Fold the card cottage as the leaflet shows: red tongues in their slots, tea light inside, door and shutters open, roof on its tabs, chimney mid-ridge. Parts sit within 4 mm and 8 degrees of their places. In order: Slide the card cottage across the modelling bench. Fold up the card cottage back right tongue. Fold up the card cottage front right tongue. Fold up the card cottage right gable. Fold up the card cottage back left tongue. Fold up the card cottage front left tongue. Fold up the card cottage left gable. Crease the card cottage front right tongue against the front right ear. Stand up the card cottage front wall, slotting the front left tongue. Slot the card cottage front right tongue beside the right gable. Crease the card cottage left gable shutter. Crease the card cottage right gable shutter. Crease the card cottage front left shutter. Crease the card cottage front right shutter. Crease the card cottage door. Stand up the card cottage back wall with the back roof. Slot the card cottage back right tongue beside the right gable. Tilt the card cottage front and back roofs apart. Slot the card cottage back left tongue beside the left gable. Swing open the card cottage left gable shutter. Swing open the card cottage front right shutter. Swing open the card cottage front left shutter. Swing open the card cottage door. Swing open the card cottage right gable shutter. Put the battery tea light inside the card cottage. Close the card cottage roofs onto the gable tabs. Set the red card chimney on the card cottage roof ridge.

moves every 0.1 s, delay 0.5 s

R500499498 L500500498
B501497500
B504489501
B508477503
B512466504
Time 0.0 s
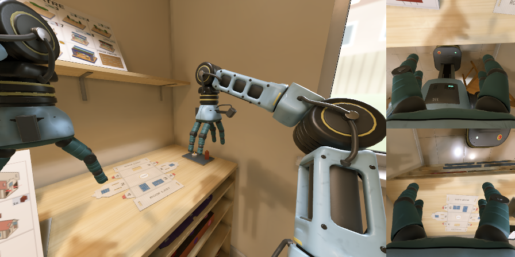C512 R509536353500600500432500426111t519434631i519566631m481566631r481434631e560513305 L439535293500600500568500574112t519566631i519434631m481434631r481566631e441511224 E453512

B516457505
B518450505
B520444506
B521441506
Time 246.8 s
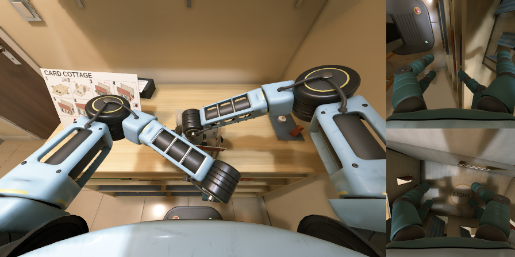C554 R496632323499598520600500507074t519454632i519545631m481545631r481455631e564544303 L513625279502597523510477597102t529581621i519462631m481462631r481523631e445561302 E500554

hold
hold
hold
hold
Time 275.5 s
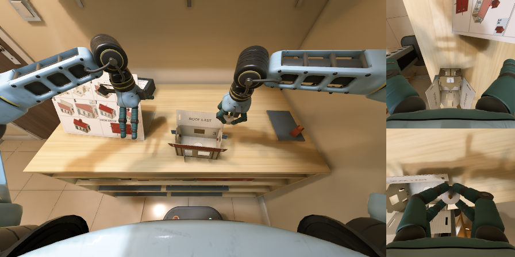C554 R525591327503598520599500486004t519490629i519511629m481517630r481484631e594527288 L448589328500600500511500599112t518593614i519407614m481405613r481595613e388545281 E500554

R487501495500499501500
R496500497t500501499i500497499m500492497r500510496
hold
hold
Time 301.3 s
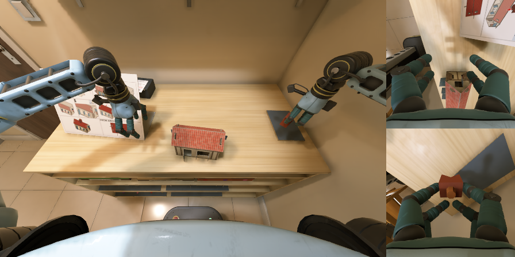C554 R593597331501600501566499575033t519476631i519525631m481511627r481490627e620542259 L445593321500600500512500599068t518542631i519458631m481458631r481542631e383547276 E500554

R428482489500486501500
R428484489500486501500
R427489490499486501500
R426493490499486501500e460483537
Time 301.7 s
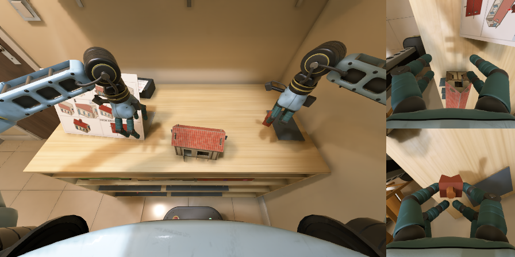C554 R573592329501600500555499584033t519476631i519525631m481511627r481490627e617539264 L445593321500600500512500599068t518542631i519458631m481458631r481542631e383547276 E500554

R426498491499486501500e456486537
R426500491500487501500e452487535
R428503491500487501500e451491532
R432503491500488501500
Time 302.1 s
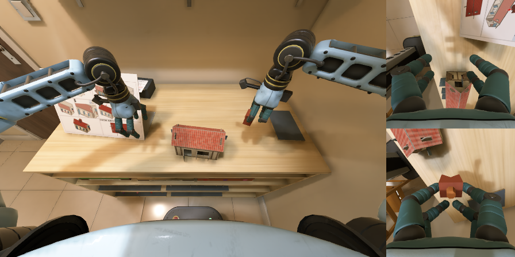C554 R548585325501600501539499592033t519476631i519525631m481511627r481490627e607531277 L445593321500600500512500599068t518542631i519458631m481458631r481542631e383547276 E500554

R442503492500490502500
R455503493500492502500
R472502495
R486501497500497501500
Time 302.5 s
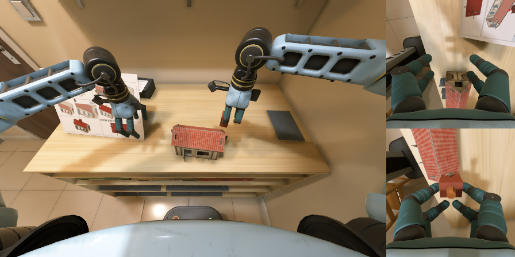C554 R527585323502600500526499596033t519476631i519525631m481511627r481490627e596528286 L445593320500600500512500599068t518542631i519458631m481458631r481542631e383547276 E500554

hold
hold
hold
hold
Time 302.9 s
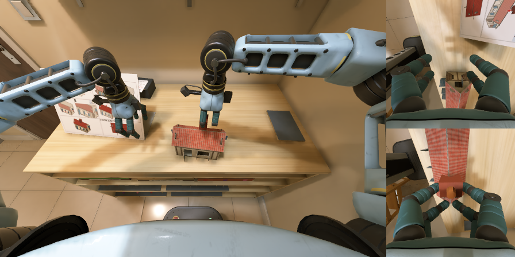C554 R509586321501600500515500599033t519476631i519525631m481511627r481490627e580526295 L445593320500600500512500599068t518542631i519458631m481458631r481542631e384547276 E500554

hold
R502500499
hold
hold
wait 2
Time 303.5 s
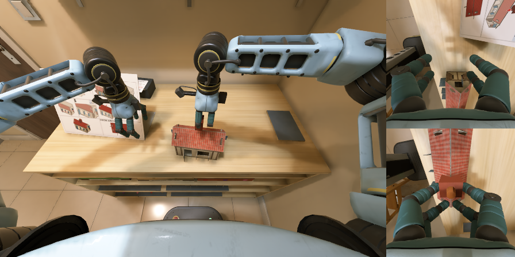C554 R507586321500600500514500599033t519476631i519525631m481511627r481490627e579526295 L445593320500600500512500599068t518542631i519458631m481458631r481542631e383547276 E500554

R501508499
R500516499
R500521499500501500500
R501521499
R501517499
R501513499
